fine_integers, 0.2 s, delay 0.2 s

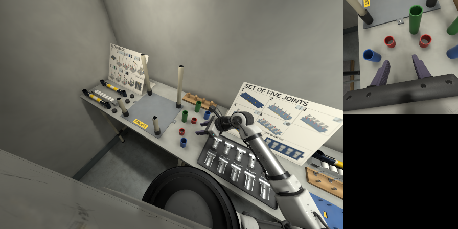R 617 -27 86, 16 59 -79, 97 -26 0, 54. Base. Camera 243 22 621, 61 19 -77, 29 -96 0
61661,-2749,8625,-20973,-16113,-7192,5374,0,0,0

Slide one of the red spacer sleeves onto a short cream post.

61311,2280,8645,-18975,-17911,-6505,5374,3,10,-1
